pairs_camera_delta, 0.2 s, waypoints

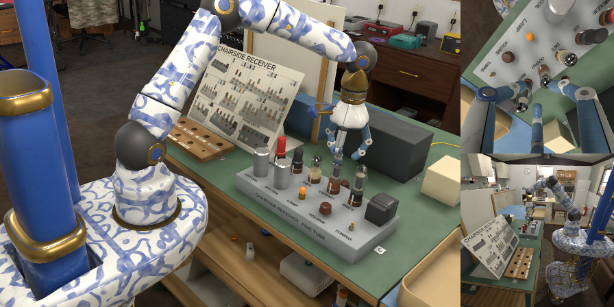R 285 3 1101, -2 87 50, 51 -42 75, 43, tips 0 -29 147, 25 15 146, -26 15 146. Base. Camera 1528, 3 -86 -51

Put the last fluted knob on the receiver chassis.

position x=+17 y=-16 z=+28 rotation rx=-0.1 ry=+14.8 rz=+8.6 grip=-1 thumb thumb_x=+0 thumb_y=+0 thumb_z=+0 index index_x=+0 index_y=+0 index_z=+0 middle middle_x=+1 middle_y=+0 middle_z=+0 | base forward=+0 left=+0 turn_left=+0.0
